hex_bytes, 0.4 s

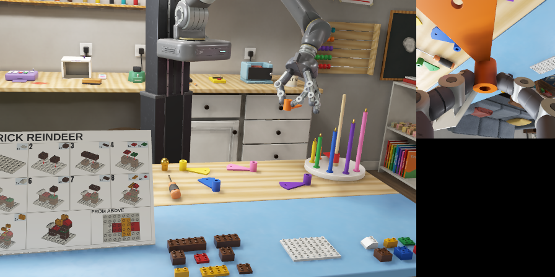R 296 295 1483, -34 85 -41, 78 0 -63, 20, tips 0 -23 175, 30 95 176, 0 20 177, -30 99 175. Base. Camera 1311, 1 29 96, 100 -5 0

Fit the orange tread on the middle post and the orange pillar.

AC3A9147F59F80D42EF82800800800800800800800800800800800800800800800
